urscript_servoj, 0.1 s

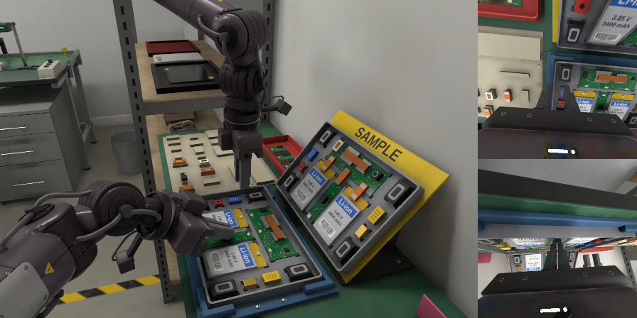R joints 14 19 -76 99 42 -46 23, 452 57 23, 77 25 -59, -30 95 1, 2. L joints 87 31 -113 81 -66 1 -39, 522 180 45, 0 0 -100, 0 -100 0, 24. Torso joints 775. Base. Camera 358 -368 399, 24 85 -47, 96 -28 0
servoj([0.2490, 0.3376, -1.3272, 1.7299, 0.7403, -0.8100, 0.3993]) # right
rq_move(249) # right
servoj([1.5255, 0.5476, -1.9663, 1.4186, -1.1482, 0.0205, -0.6845]) # left
rq_move(200) # left
set_torso([0.775])
set_base([0.000, 0.000, 0.0000])

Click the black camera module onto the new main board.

servoj([0.2439, 0.3343, -1.3178, 1.7085, 0.7104, -0.8246, 0.4137]) # right
rq_move(241) # right
servoj([1.5408, 0.7010, -1.9851, 1.5062, -1.1341, 0.0027, -0.7572]) # left
set_torso([0.774])
set_base([0.000, 0.000, -0.0002])
